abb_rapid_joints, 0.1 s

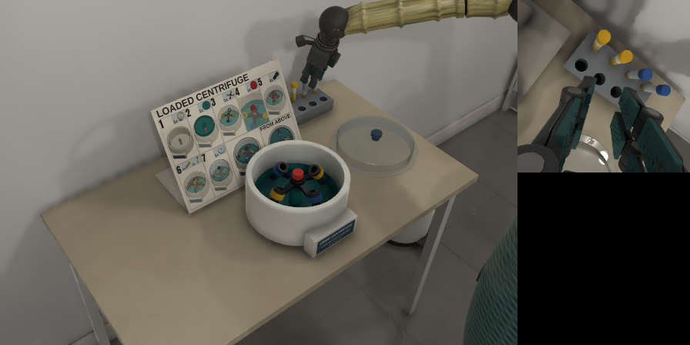R joints 126 40 47 89 100 64 32, 900 -328 191, 33 -12 -94, 13 -98 17, 29. Torso joints 507. Base. Camera 102 869 1146, 47 -56 -69, -76 -65 1
MoveAbsJ [126.0,40.2,46.9,88.5,99.9,63.6,31.8], vmax, fine, tool0;
g_MoveTo 28.7;
Set_torso [507.2];
Set_base [0.0,0.0,0.0];

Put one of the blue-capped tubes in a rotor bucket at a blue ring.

MoveAbsJ [124.7,41.3,46.4,85.6,97.4,58.8,37.8], vmax, fine, tool0;
